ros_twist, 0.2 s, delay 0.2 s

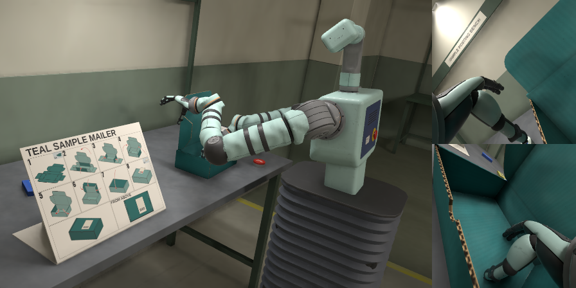R 556 -56 794, -4 9 -99, 85 52 1, 70, tips 12 -3 104, 17 80 105, 4 80 103. L 658 153 1018, 63 -1 -78, -78 -10 -62, 81, tips 13 11 103, 18 -89 104, 3 -90 105. Base. Camera -279 1414 1441, 47 -82 -32, -84 -53 14

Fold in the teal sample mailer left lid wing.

right_twist: {linear: {x: 0.000, y: 0.000, z: 0.000}, angular: {x: 0.00, y: 0.00, z: 0.00}}
right_gripper: {position: 0.068}
right_thumb: {thumb_x: 0.000, thumb_y: 0.000, thumb_z: 0.000}
right_index: {index_x: 0.000, index_y: 0.000, index_z: 0.000}
right_middle: {middle_x: 0.000, middle_y: 0.000, middle_z: 0.000}
left_twist: {linear: {x: 0.022, y: -0.183, z: 0.083}, angular: {x: 0.02, y: -0.33, z: -0.04}}
left_gripper: {position: 0.081}
left_thumb: {thumb_x: 0.000, thumb_y: 0.000, thumb_z: 0.000}
left_index: {index_x: 0.000, index_y: 0.000, index_z: 0.000}
left_middle: {middle_x: 0.000, middle_y: 0.000, middle_z: 0.000}
cmd_vel: {linear: {x: 0.000, y: 0.000}, angular: {z: 0.00}}
